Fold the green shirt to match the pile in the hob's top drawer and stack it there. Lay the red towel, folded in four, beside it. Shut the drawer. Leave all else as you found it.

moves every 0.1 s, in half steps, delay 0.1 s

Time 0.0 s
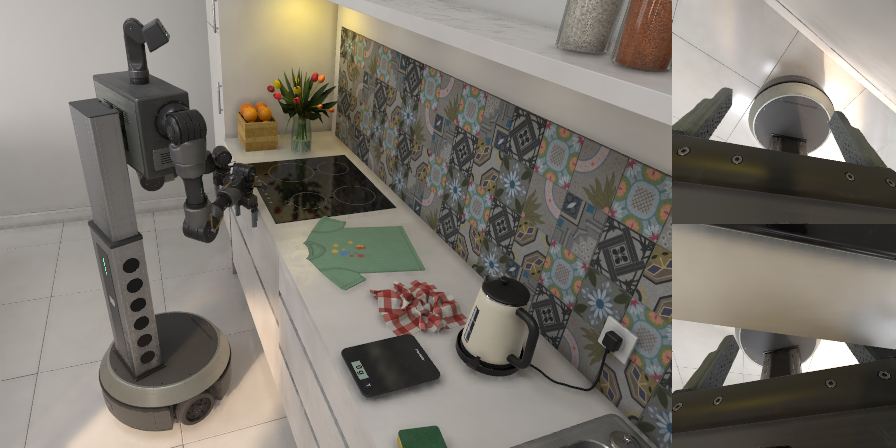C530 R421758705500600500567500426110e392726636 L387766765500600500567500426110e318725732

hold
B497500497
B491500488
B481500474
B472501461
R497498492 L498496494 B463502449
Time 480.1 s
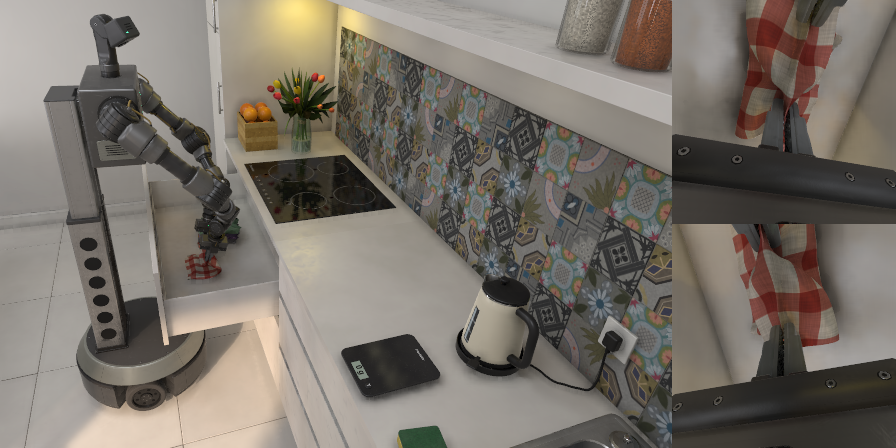C530 R378806701466593516590527535003e403698646 L370807723483594471410473465004e355702782

hold
hold
R495496498 L494494500501500497500e503494509
R490492495498498501500 L487490500504500494500
R485490493 L479486501507500489500
R481490490 L477486500507500485500
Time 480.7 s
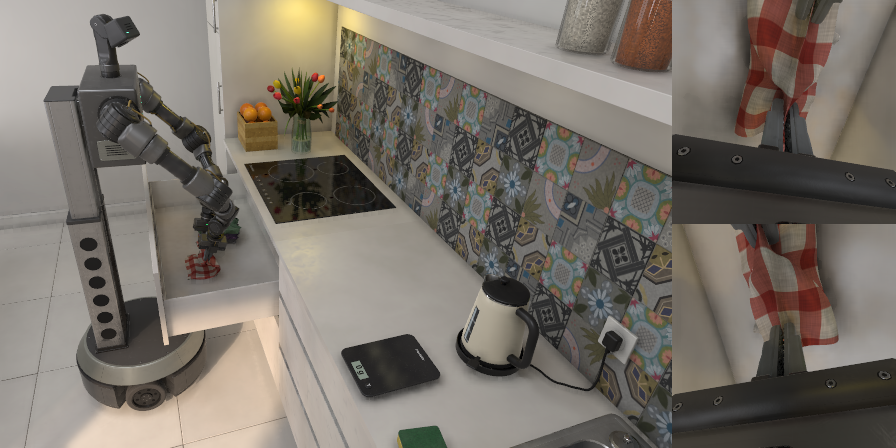C530 R376805701465593516589527535003e403698646 L368806723485595473410476464004e355701784

R479494489496500501500 L471490498507500485500
R478500487 L470496498508500486500
R478508487496500501500 L469504497508500488500
R478514487496498501500 L468510499508500488500
R480518486494498502500 L468514499507500489500
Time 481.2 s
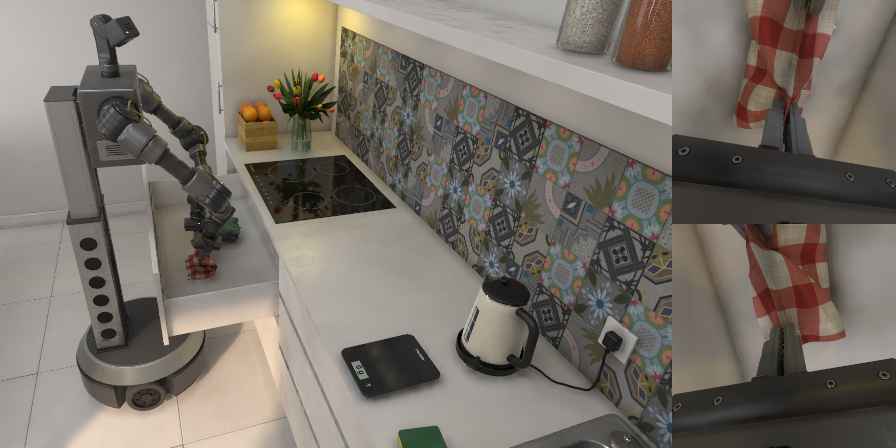C530 R371805699464592514589529535003e403698644 L362805722497598479408489463004e351702788

R480522486494498502500 L470518498507500489500
R480524486493500505500 L470520498505500492500
R482526485494500507500 L471520498504500492500
R486524486494500507500 L474520499
R489524487494500507500 L478520499500500496500
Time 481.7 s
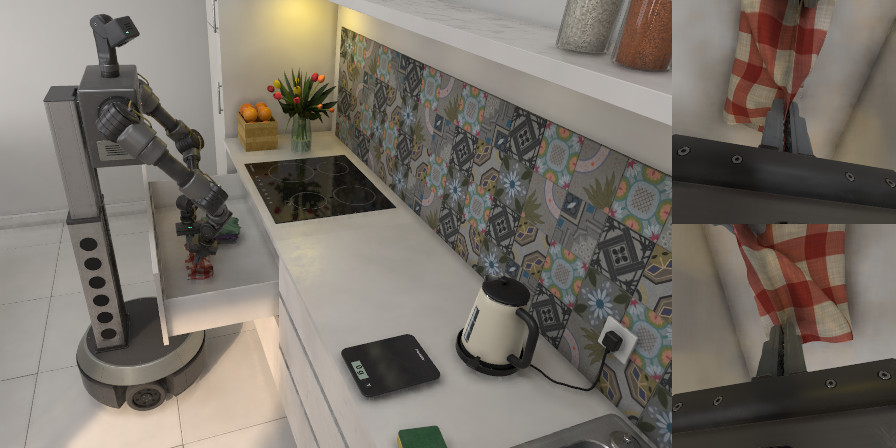C530 R366810697460591512587534535003e400702645 L355809720504598483407497463004e346707787

R491520488495500504500 L483518500
R496516489494500502500 L485514501501502497500
R499510492496500501500
hold
hold
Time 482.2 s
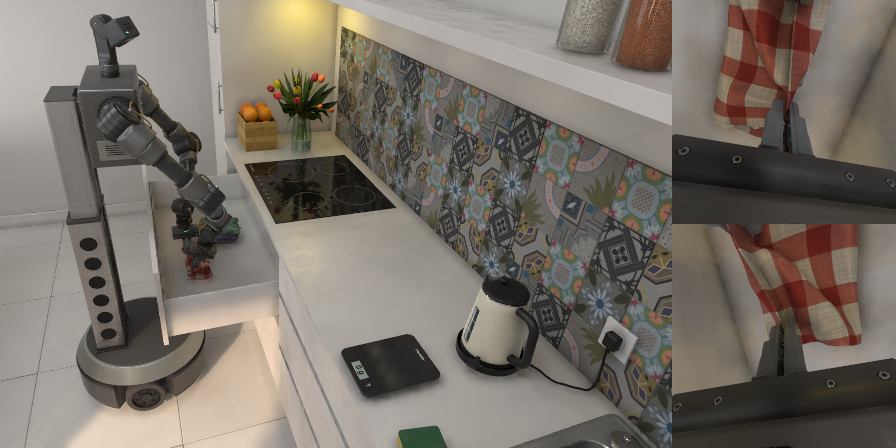C530 R363813696456589510586538534003e396704648 L352812719506598483407499463004e343709786

hold
hold
R504508492 L495504504502500499500
R502514493 L490508502501500497500
R500522494495500498500 L487514500502500495500
R500524494 L487518500e495508491
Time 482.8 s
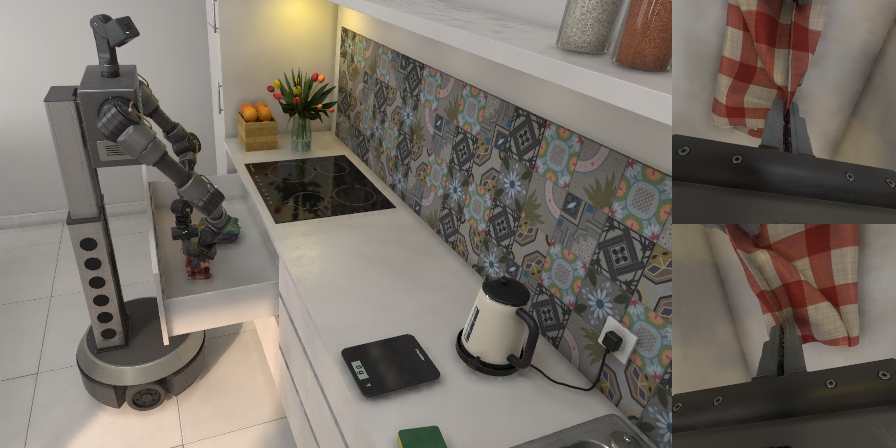C530 R363814696456589510586538534003e396705648 L351813719507598484407501463004e343710785

R502526493 L490522502501500502500
R504524494498500494500 L494522502497500510500
R506524493499500492500 L499522503495500515500
R506520493499500492500 L500518504494500517500
R504516494500500494500 L500514506495500515500
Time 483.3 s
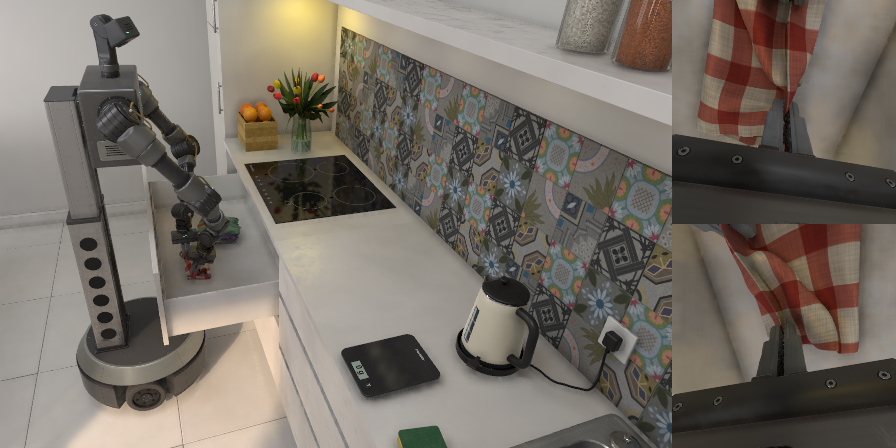C530 R363819696459590509587536534003e392707651 L350818718502598482407495463004e342711782

R505512496 L500510506496500512500
R504508494499500496500 L502506506
hold
hold
hold
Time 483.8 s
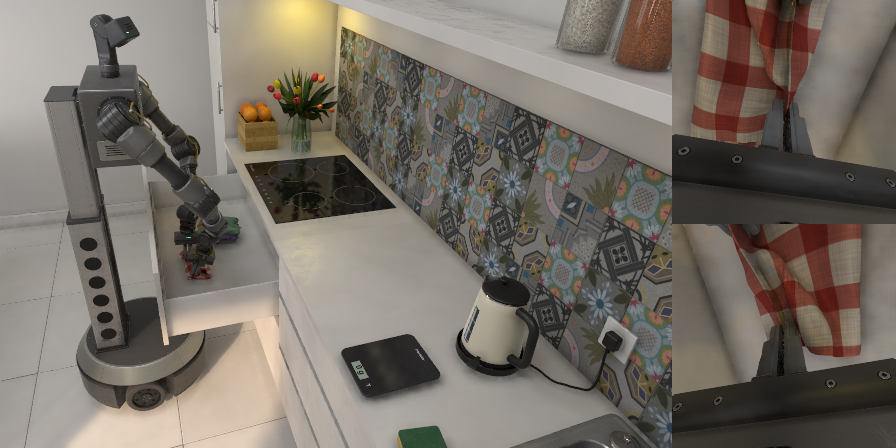C530 R363821696460591510587534534003e391708651 L351820719496598480408488463004e343711780

R505506496500500494500 L501504504
R507510495501498487500 L503510503499502498500
R505512496505498483500 L503512503
R505512496505500483500 L503512503501502497500
R503512497505500483500 L504512505501500497500
R504512499505500483514 L504512505502500495514
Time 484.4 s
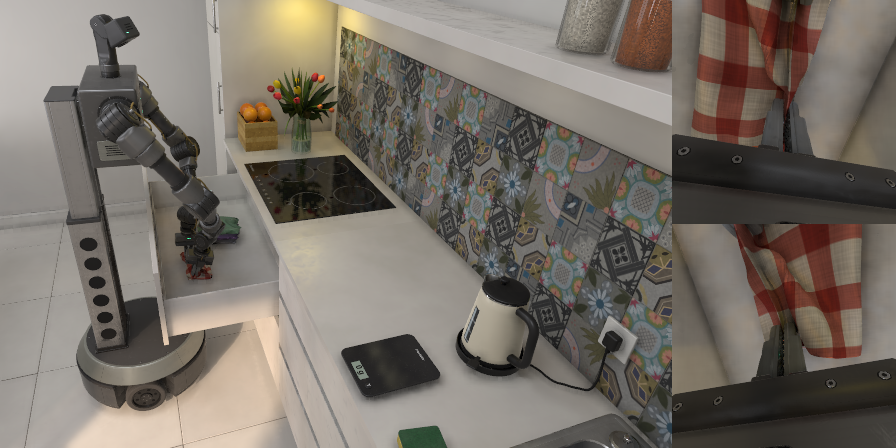C530 R363823696468594513590526536003e391709648 L352822719497598480407489464004e343712779

R504508499508500480504 L504510505505500490504
R506506498508500476505e500502477 L504508505506500483507
R503502501508500476500 L504504500506500481500
R503502501509500478500 L505502502506500483509
R503504501508500482503 L505502502505500485500
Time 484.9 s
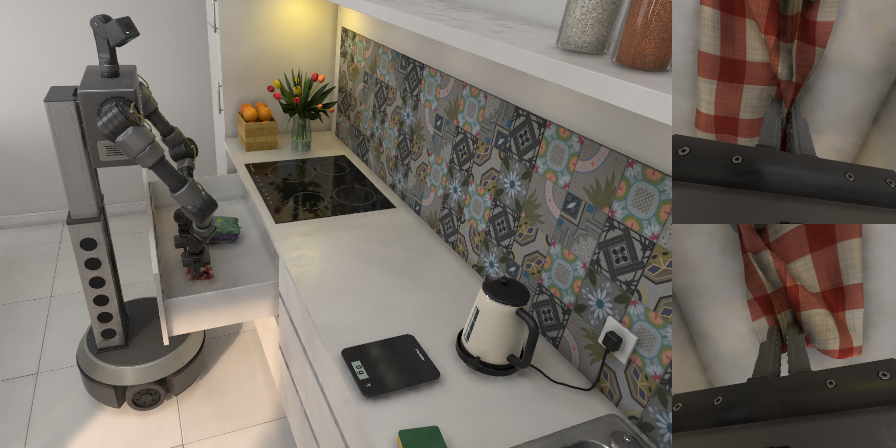C530 R364824696484597518593508537006e390710643 L352824720506598484407500464011e341713779

R503504501506500483505 L503502503504500488504
R503502501505500485500 L504502500505500490500
R503500501506500487500 L504500500503500490505
R504500500505500490500 L505502502
R503502501502500495506 L506502504499500498506
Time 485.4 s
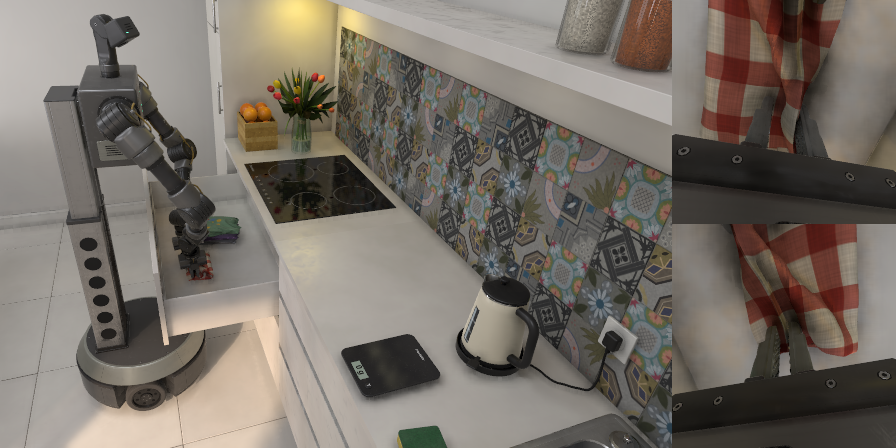C530 R365825696497597524593494537011e388711640 L354825720516598488407511464025e339714779

R503502501 L508502504
R503502501 L507500502501500502505
R504502500501500497500 L507502502
R504502500501500497506 L507502502499500503506
R504502500 L506502504
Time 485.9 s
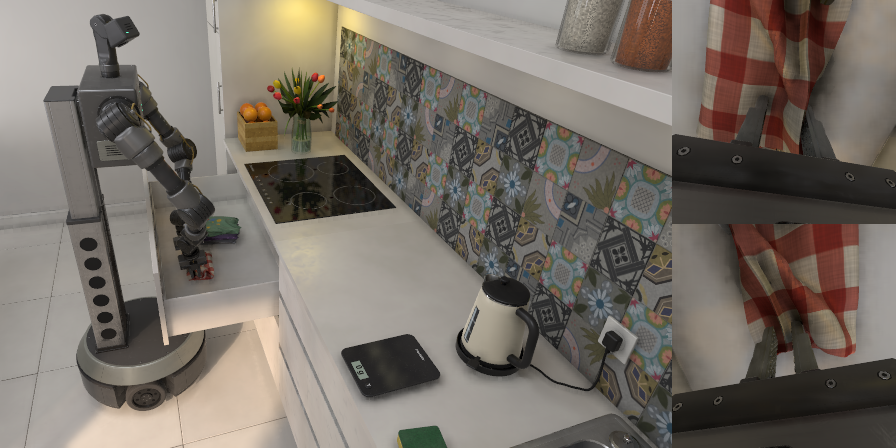C530 R365825696500597525592491537017e388712639 L355825721516598488407511464036e340714779

L506502504
hold
L502500499
hold
hold
hold
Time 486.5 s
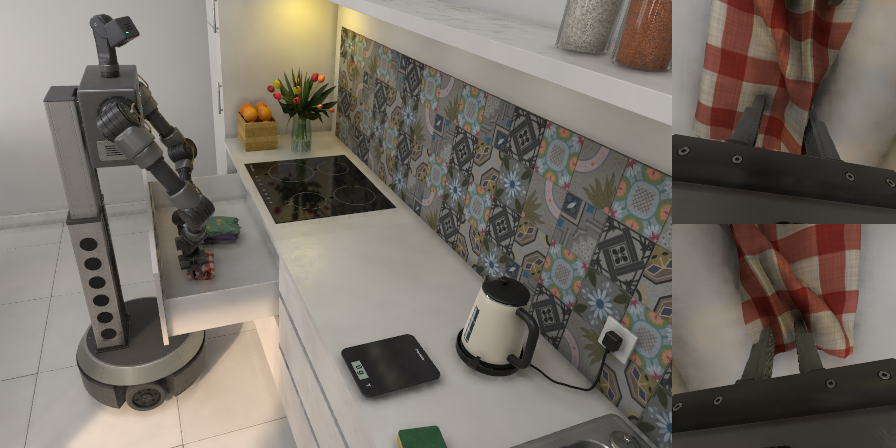C530 R366825696500597525592490537023e388712639 L356825721515598487407510464042e340714779

R501502504 L502500499
R500504504503500501500 L501502497
R500504504
R499504503501500502500 L500502500501498502505
R499504503499500503500 L503502501e509496495
R501504502499500503505 L505502502499500503510e509496497
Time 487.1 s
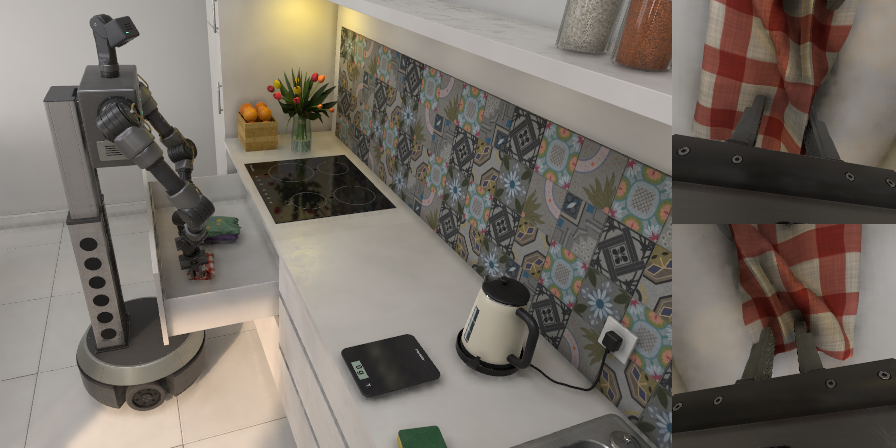C530 R366825697499597526593491537023e388712639 L357826721515598487407509463045e340714778

L508500504
R503502501500500500503 L508500504499500503505
L507500502
L505500502501500502504
R501504502 L507500502
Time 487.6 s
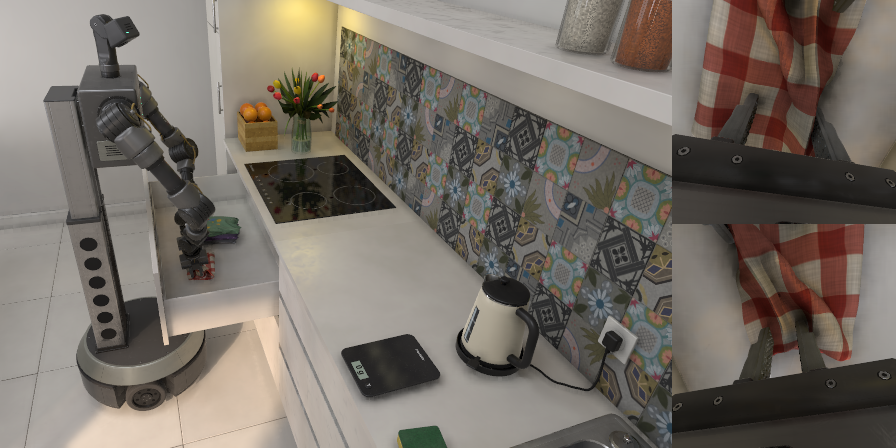C530 R366825697498597525593492537026e388711640 L358826722513598487407507463061e341713778

L507500502500500500505
R503502501 L507500502498500501500
R503502501500502500500 L505500502
R503502501500502500506
hold
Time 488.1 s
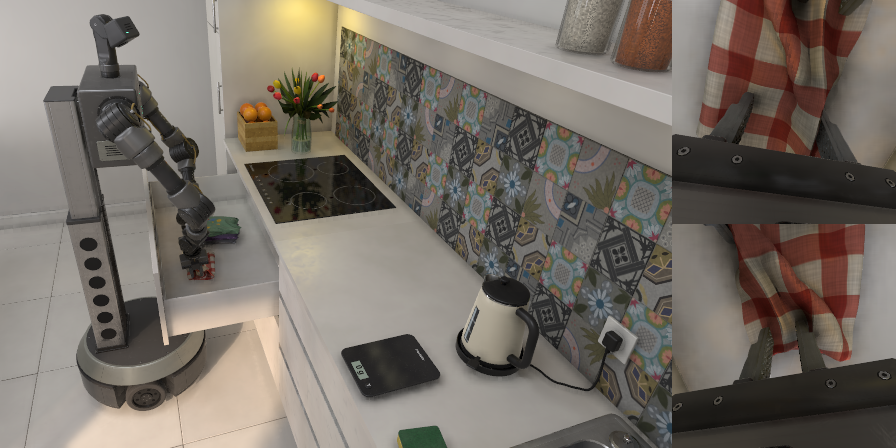C530 R366825697498597525593492536026e388711640 L359826722512598486407507463066e342713777

hold
R500504500500500500496
hold
hold
hold
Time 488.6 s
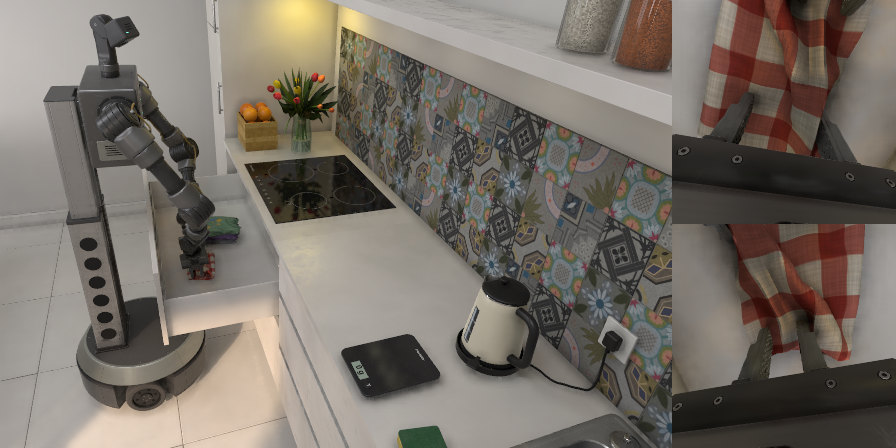C530 R366825697498597525593493536028e388712640 L359826722513598486407507463066e342713778

hold
R503502501501500502504 L501500502501500502500
R504504500500500504508 L501500502500500504505
R507504502500500504500 L503500501
R505504502498500505507 L502500499500500504500
R504504500 L502500499500500504497
R504504500497498503500
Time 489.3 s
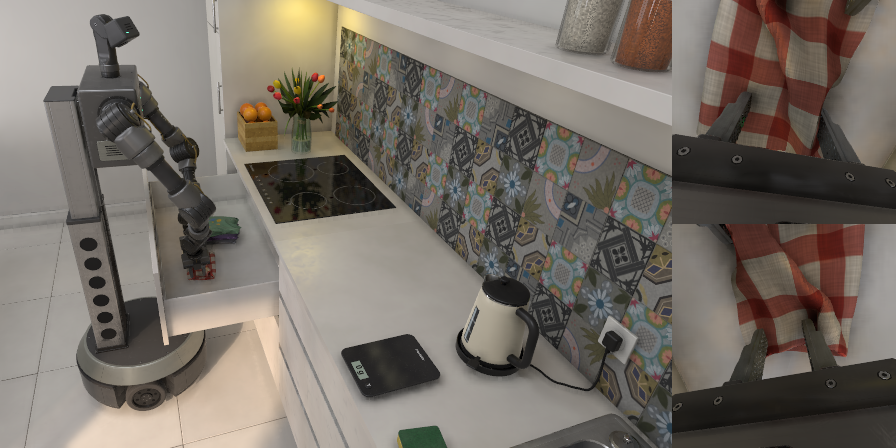C530 R367825698495597524593496536040e389711641 L360826723510598486407504463071e343712777

R507502502498498507500 L503500501499500503500
R510502503495500510500 L502500499498500501504
R510500503494500513497 L503500501498500501500
R508498504494500513490 L501500502498500501509
R510498503497500510490 L503500503
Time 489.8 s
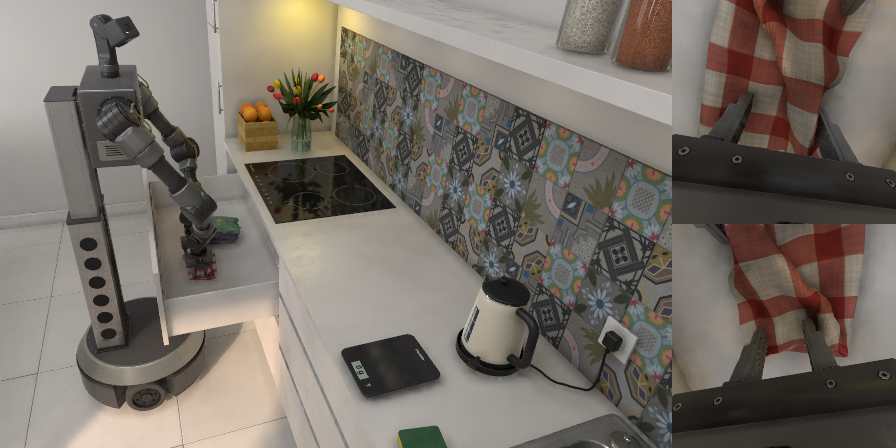C530 R368825698488597521593504537040e390710643 L360826723508599485407502463072e343712777

R513498506498500505505 L505500502501500502505
R515500505499500503510 L507500502
R515500507 L507500502500500500505
R515500505500500500497 L507500502
R515500505500500500490e505494513 L508500504500500500506
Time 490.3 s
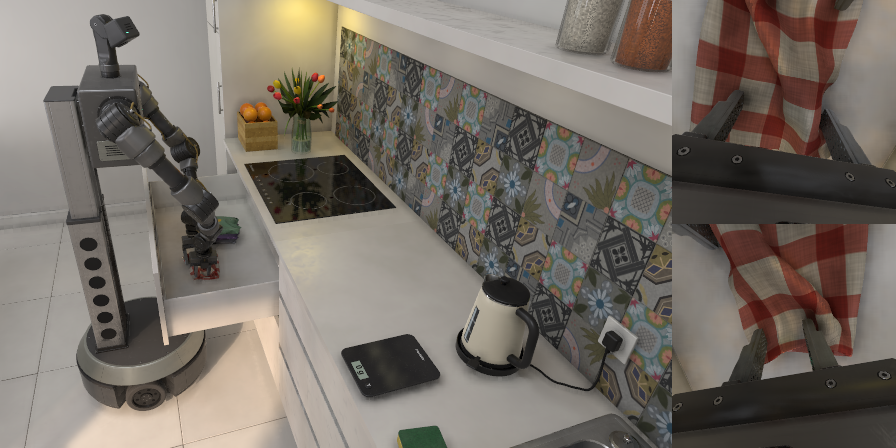C530 R371825699483597520593509537040e391709646 L361826723508599485407502463087e344712777

R513500506 L507500502
R515500505500500500510 L507500502500500500504
R515500505 L507500502
R515500505 L508500504500500500505
R513500506499500503500 L506500504
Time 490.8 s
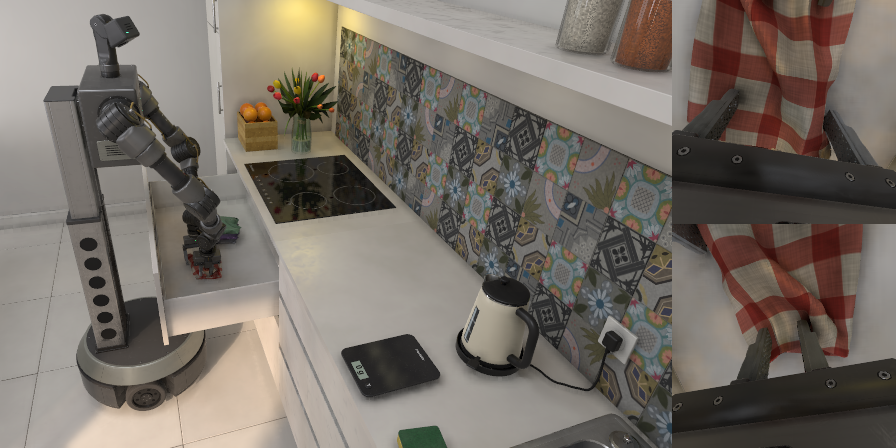C530 R375825700483597520593509537031e391708648 L363826724508599485407502463097e344711777

R515500505 L506500504500500500506
R515500505 L508500504
R515500505
R510500503 L504500500
hold
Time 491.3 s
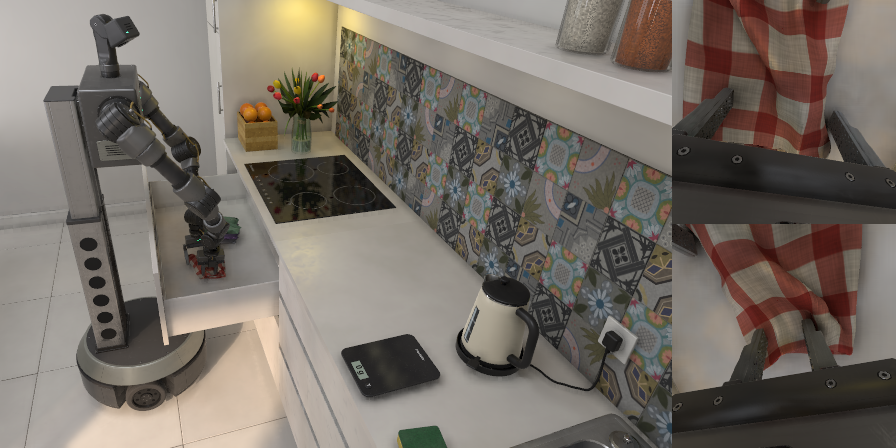C530 R378825702482597519593510537040e392708651 L365826724508599485407502463108e345711776

hold
R500500500
hold
R500500500500500500505 L500492500
R499500498499500498500 L500476500501500502500
R497498499499500498503 L501462502501500504500
R497498499501500497500 L500456500
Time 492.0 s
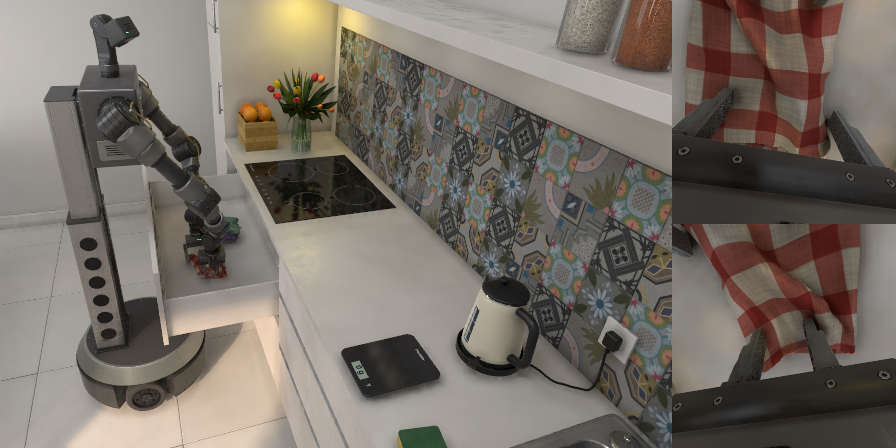C530 R379825702482597519593510537045e392707651 L365824724507599485407501463108e345710778

R497498499 L501466502501502504491
R499498496501500497500 L502482510503506503500e516486509
R499498498501500497503 L503496514504510500484e515488501
R497498499 L502500516504512500500
R497498499500500500505 L502500516504512500492
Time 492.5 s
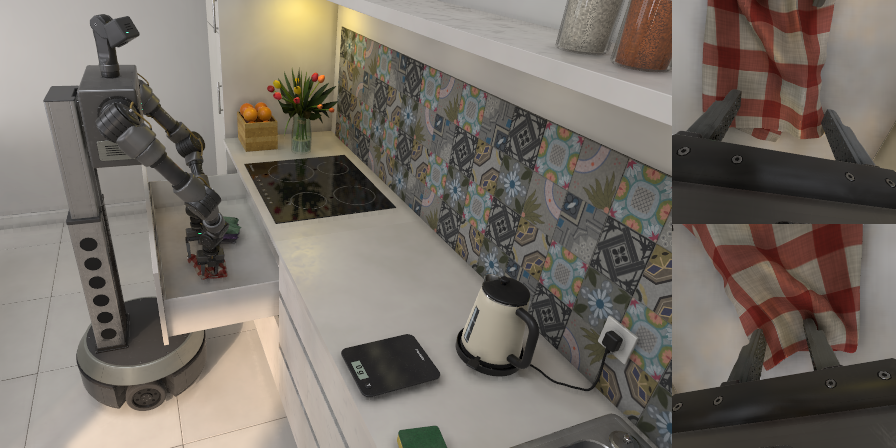C530 R378824701485597520593507537043e392707649 L365818726505599487406500467091e349707782

R497498497499500498500 L502500516504514500500
R499498498501500497500 L502500516506516498492
R498500501502500495500 L504500516506516498500
R498502501502500495500 L504500518506518498493
R500502500502500495500 L502500516504520499500
